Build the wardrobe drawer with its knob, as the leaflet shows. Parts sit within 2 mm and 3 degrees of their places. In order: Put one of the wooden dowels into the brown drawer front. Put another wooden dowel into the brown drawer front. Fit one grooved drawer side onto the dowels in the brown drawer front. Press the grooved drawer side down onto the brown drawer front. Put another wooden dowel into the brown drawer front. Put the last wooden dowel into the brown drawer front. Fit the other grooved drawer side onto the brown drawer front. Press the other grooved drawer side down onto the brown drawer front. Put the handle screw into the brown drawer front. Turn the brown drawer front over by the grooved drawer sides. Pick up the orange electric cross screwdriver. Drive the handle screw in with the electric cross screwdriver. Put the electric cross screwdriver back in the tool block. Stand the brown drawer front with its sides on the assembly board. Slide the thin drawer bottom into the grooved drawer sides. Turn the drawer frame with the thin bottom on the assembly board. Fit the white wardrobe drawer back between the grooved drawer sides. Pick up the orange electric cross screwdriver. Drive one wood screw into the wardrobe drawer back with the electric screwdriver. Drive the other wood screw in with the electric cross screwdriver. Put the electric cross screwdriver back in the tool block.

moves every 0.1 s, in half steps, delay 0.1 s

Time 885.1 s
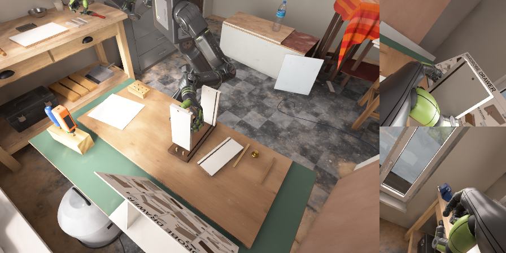C548 R336619588464587467438451439009t518530606i518564607m507543574r490540566l479539560e405640660 L498639383447518417416500554078t515499625i523405625m506405625r489457556l478458551e551652489

L500514502e496506506
L500506502e498502502
hold
hold
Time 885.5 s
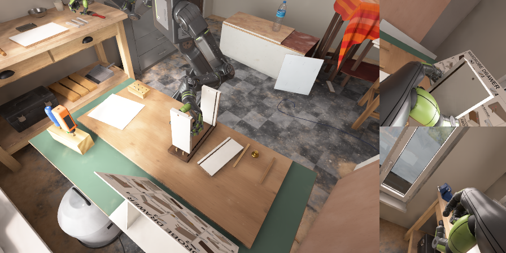C548 R336619588464587467438451440009t518530606i518564607m507543574r490540566l479539560e405640660 L498643383447518417416500554078t515499625i523405625m506405625r489457556l478458551e551654490

hold
hold
L502496500
hold
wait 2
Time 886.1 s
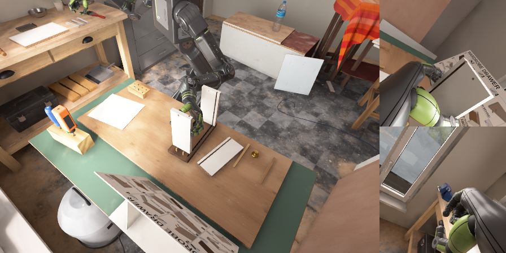C548 R336619589464587467438451440009t518530606i518564607m507543574r490540566l479539560e405640660 L498643383447518417416500554078t515499625i523405625m506405625r489457556l478458551e551654490

L500500500
L500502500
L500508502
L500510502e484518512
L498512502500498500500e478522514
